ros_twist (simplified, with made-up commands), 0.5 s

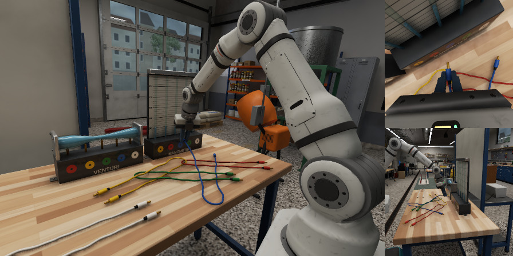R 639 -235 957, 27 -15 -95, -58 -81 -3, 12. Camera 93 450 1237, 57 -78 -25, -80 -60 6

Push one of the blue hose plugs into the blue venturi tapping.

twist: {linear: {x: 0.036, y: 0.256, z: 0.028}, angular: {x: 0.02, y: -0.05, z: 0.33}}
gripper: {position: 0.000}
